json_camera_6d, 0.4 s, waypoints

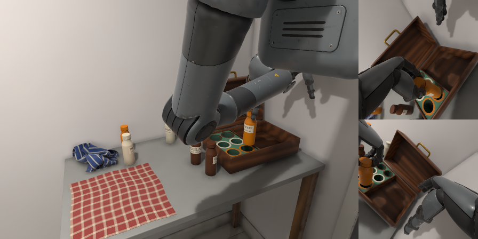R 460 -107 884, 3 92 40, -56 -31 77, 96, tips 17 -13 122, 29 106 124, 6 107 125, -18 107 121. L 265 -23 837, 3 91 40, 7 40 -91, 23, tips 17 -24 124, 25 -64 126, 6 -62 125, -13 -55 121. Camera 537, -3 -92 -40
{"right": {"position": [0.460, -0.107, 0.884], "rotation": [-0.829, 0.246, -0.503, -0.559, -0.313, 0.768], "gripper": 0.096, "thumb": [0.017, -0.013, 0.122], "index": [0.029, 0.106, 0.124], "middle": [0.006, 0.107, 0.125], "ring": [-0.018, 0.107, 0.121]}, "left": {"position": [0.265, -0.023, 0.837], "rotation": [0.997, -0.058, 0.049, 0.068, 0.400, -0.914], "gripper": 0.023, "thumb": [0.017, -0.024, 0.124], "index": [0.025, -0.064, 0.126], "middle": [0.006, -0.062, 0.125], "ring": [-0.013, -0.055, 0.121]}}

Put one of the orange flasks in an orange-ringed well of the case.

{"right": {"position": [0.459, -0.107, 0.883], "rotation": [-0.828, 0.246, -0.503, -0.559, -0.313, 0.768], "gripper": 0.096, "thumb": [0.017, -0.013, 0.122], "index": [0.029, 0.106, 0.124], "middle": [0.006, 0.107, 0.125], "ring": [-0.018, 0.107, 0.121]}, "left": {"position": [0.263, -0.019, 0.838], "rotation": [0.997, -0.062, 0.055, 0.076, 0.401, -0.913], "gripper": 0.007, "thumb": [0.020, -0.050, 0.116], "index": [0.024, -0.046, 0.120], "middle": [0.006, -0.055, 0.122], "ring": [-0.014, -0.055, 0.121]}}
